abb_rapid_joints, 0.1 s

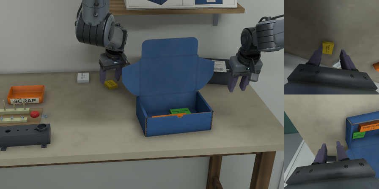R joints -55 21 -25 124 27 -45 5, 136 -201 151, 34 0 -94, -2 100 0, 32. L joints 5 6 -24 69 9 -56 34, 476 189 49, 31 10 -95, -31 95 0, 57. Torso joints 684. Base. Camera -969 351 746, 87 -18 -47, -19 -98 2
T_ROB_R: MoveAbsJ [-55.0,20.5,-24.8,123.8,27.0,-45.2,4.9], vmax, fine, tool0;
T_ROB_R: g_MoveTo 32.3;
T_ROB_L: MoveAbsJ [4.9,5.9,-23.7,68.6,9.4,-56.4,33.9], vmax, fine, tool0;
T_ROB_L: g_MoveTo 56.8;
Set_torso [683.9];
Set_base [0.0,0.0,0.0];

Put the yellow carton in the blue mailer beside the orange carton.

T_ROB_R: MoveAbsJ [-55.1,20.5,-24.9,123.8,27.1,-45.1,4.9], vmax, fine, tool0;
T_ROB_L: MoveAbsJ [7.9,4.1,-24.6,64.3,10.8,-55.8,34.6], vmax, fine, tool0;
Set_base [-0.1,0.1,0.0];
